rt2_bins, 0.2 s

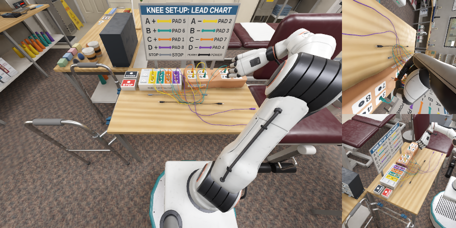R 659 -218 164, 72 14 -68, -39 89 -23, 0, tips 25 54 154, 26 79 156, 9 64 89, -15 61 79, -31 60 72. Base. Head 0 54. Camera 14 155 625, 58 0 -81, 0 -100 0

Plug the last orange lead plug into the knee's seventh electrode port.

0 138 124 130 146 110 113 255 128 128 128 128 128 128 128 128 128 128 128 128 128 128 128 128 128 128 128 128
